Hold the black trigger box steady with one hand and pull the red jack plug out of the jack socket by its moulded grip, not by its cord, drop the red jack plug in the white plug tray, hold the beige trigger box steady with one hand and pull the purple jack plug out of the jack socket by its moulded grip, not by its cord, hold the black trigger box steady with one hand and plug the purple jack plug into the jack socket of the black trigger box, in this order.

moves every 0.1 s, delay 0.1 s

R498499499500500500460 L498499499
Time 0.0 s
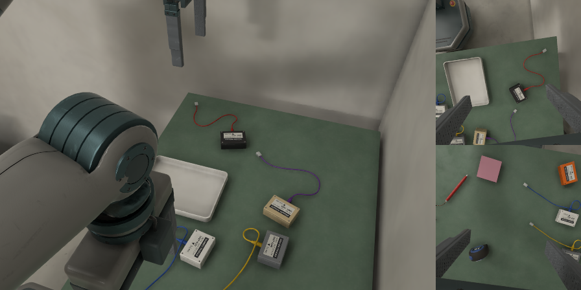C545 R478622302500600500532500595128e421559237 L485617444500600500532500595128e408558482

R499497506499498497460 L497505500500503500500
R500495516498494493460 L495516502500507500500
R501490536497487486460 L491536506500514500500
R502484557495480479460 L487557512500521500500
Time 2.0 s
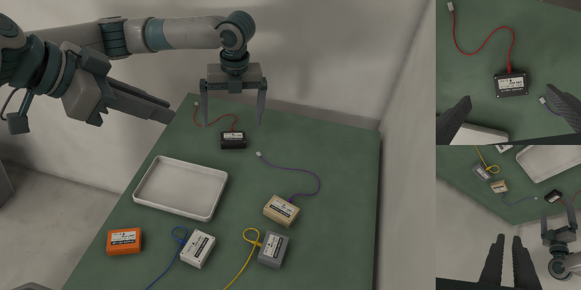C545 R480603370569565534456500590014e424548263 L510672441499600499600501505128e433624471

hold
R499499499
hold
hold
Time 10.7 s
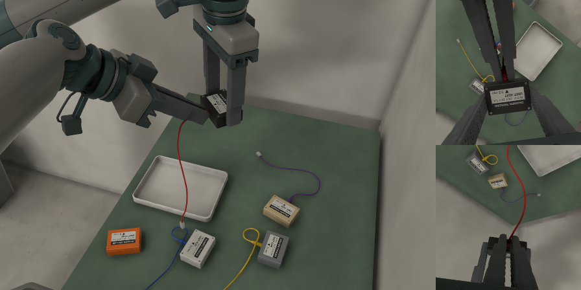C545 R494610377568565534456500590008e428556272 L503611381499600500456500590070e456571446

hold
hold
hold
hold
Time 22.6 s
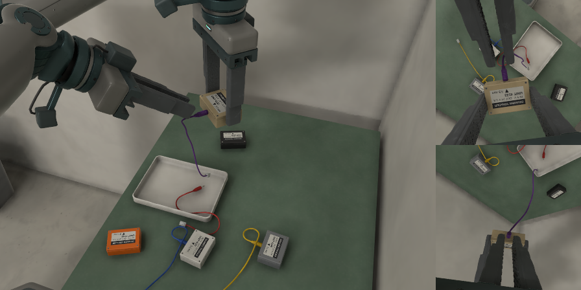C545 R488603374569565534456500590014e427555267 L503610381500600500456500590070e454568446

hold
hold
L499499499
hold
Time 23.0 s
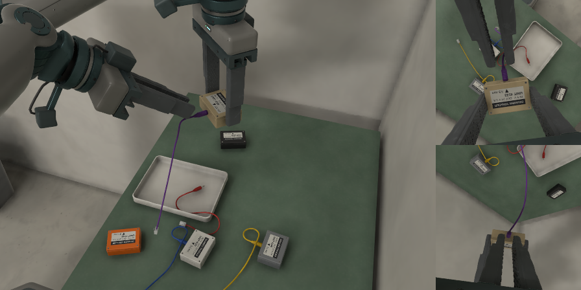C545 R488603374569565534456500590014e427555267 L502610381500600500456500590070e454568446

hold
hold
hold
hold
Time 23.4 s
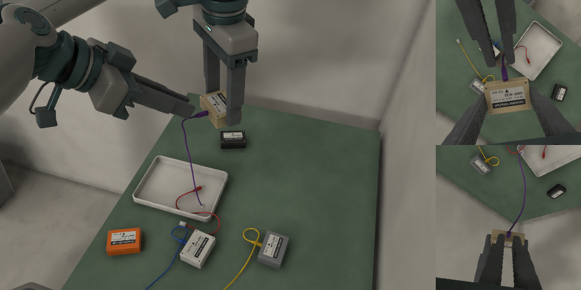C545 R488603374569565534456500590014e427555267 L503611381500600500456500590070e454568446

hold
hold
hold
hold
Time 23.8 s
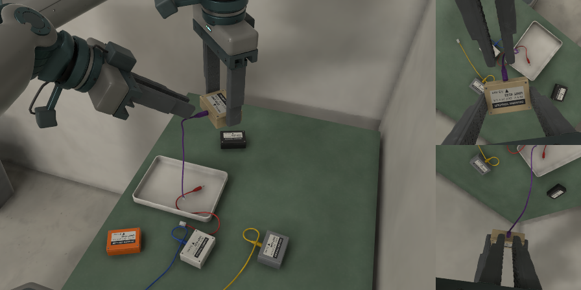C545 R488603374569565534456500590014e427555267 L503611381500600500456500590070e454568446

hold
hold
R500503501
R502507502
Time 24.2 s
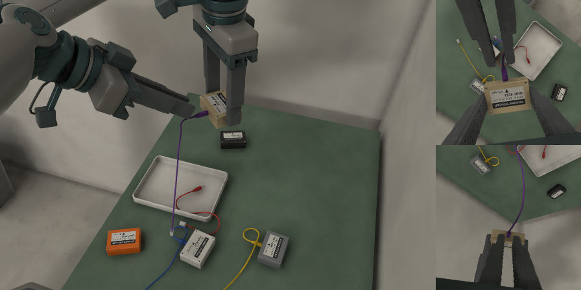C545 R488603374569565534456500590014e427555267 L503611381500600500456500590070e454568446

R506514504
R510517506
R511515506
R511510506
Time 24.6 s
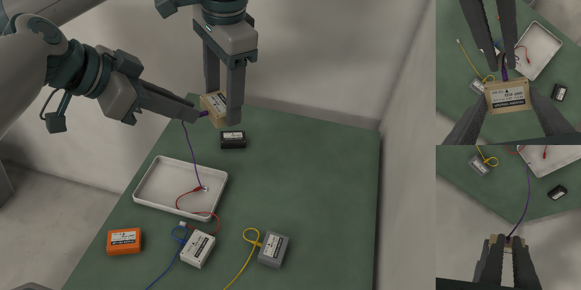C545 R491608375568565534456500590014e428557269 L503611381500600500456500590070e454568446

R508505504
hold
R502499501
hold
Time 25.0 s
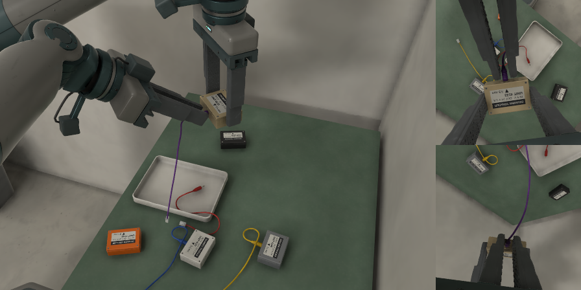C545 R493610377569565534456500590014e430560271 L503611381500600500456500590070e454568446

hold
hold
R498499499500500500486
hold
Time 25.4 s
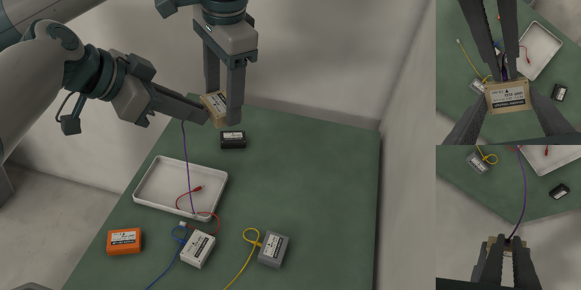C545 R494610377569565534456500590014e430560271 L503611381500600500456500590070e454568446

hold
hold
L498498499500499500500
hold
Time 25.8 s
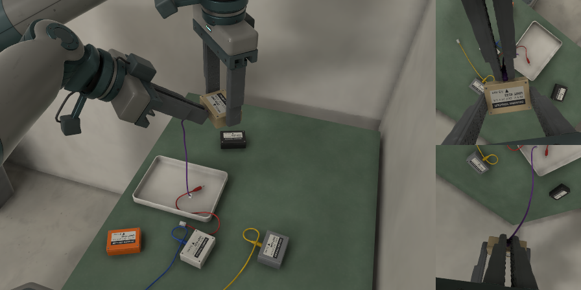C545 R494610377569565534456500590008e430560271 L503611381500600500457500590070e454568446

hold
hold
hold
hold
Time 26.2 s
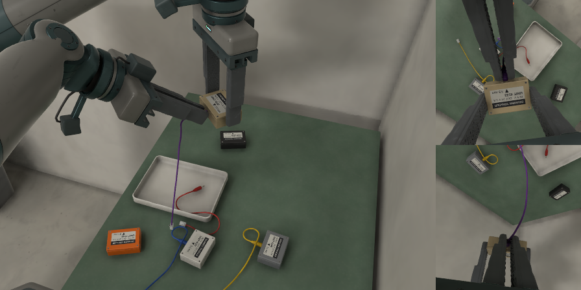C545 R494610377569565534456500590008e430560271 L503611381500600500456500590070e454568446

hold
hold
hold
hold
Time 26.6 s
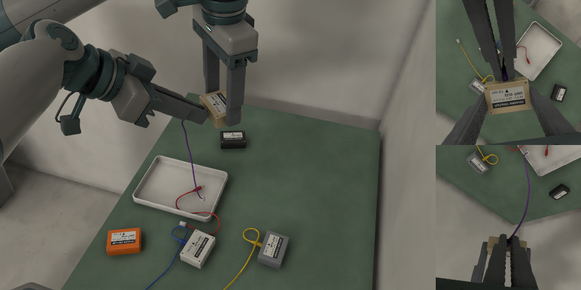C545 R494610377569565534456500590008e430560271 L503610381500600500456500590070e454568446

hold
hold
hold
hold
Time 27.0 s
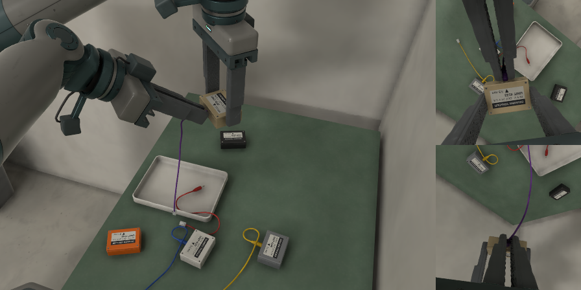C545 R494610377569565534456500590008e430560271 L503610381500600500456500590070e454568446

hold
R496499499
R494499497
R489499495
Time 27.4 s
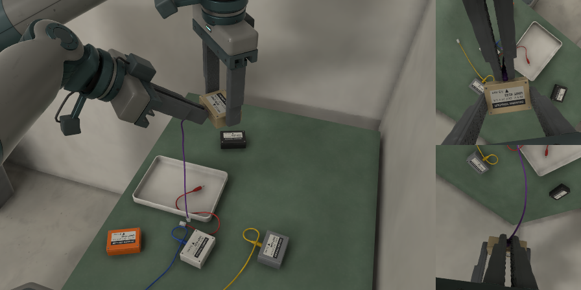C545 R494610377569565533456500590008e430560271 L502610381499600500456500590070e454568446

R484499493
R480499491
R476499489
R473499487500500501500
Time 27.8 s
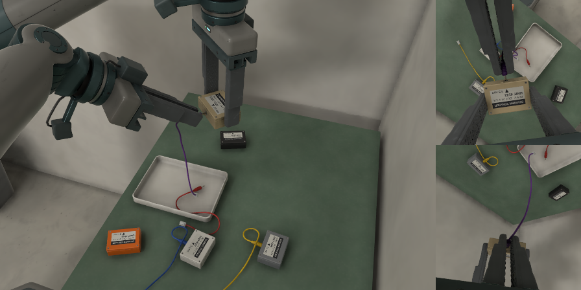C545 R490610375569564534456500590008e429559269 L502611381499600500456500590070e454568446

R473499486 L499500500500502499500
R475499487501500499500 L502507499500509499500
R479499490 L507517499500519500500
R486499493 L515530499500535500500e507515496
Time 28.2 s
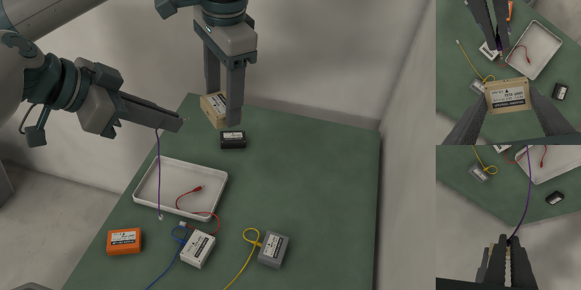C545 R482610371569564534456500590008e428557265 L503611381500600500460500592070e454569446

L521543499501548500500e509520495
L524551499501557500500e511525493
L526555499500561499500e512528492
L526556499500563499500e511529492
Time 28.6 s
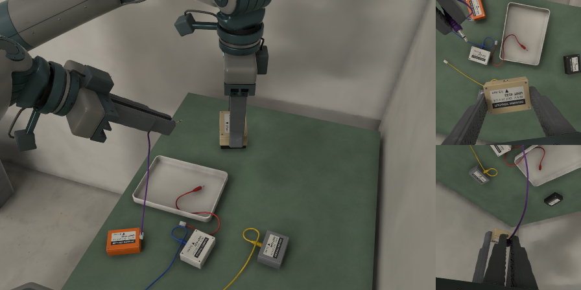C545 R480610370569564534456500590008e428557263 L510625381499600500509500600070e457574445

L526556499500563499500e511528490
L527555499500564499500e512528487
L527556499500564499500e512528486
L527556499500564499500e511529486
